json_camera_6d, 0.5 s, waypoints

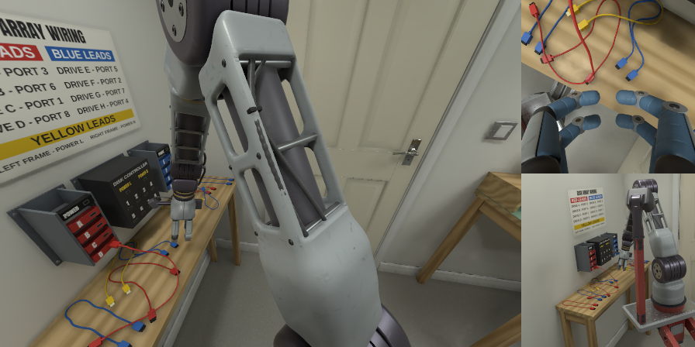R -260 197 604, -24 88 41, -34 -48 81, 20, tips 19 -18 131, 18 18 131, -18 18 131, -18 -18 130. Base. Camera 1414, 0 -86 -51
{"arm": {"position": [-0.260, 0.197, 0.604], "rotation": [-0.910, -0.053, -0.412, -0.339, -0.475, 0.812], "gripper": 0.020, "thumb": [0.019, -0.018, 0.131], "index": [0.018, 0.018, 0.131], "middle": [-0.018, 0.018, 0.131], "ring": [-0.018, -0.018, 0.130]}, "base": [0.000, 0.000, 0.000]}

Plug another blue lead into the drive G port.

{"arm": {"position": [-0.284, 0.235, 0.648], "rotation": [-0.880, -0.474, -0.030, 0.237, -0.493, 0.837], "gripper": 0.019, "thumb": [0.019, -0.017, 0.131], "index": [0.018, 0.018, 0.131], "middle": [-0.018, 0.018, 0.131], "ring": [-0.018, -0.018, 0.131]}, "base": [0.000, 0.000, 0.000]}
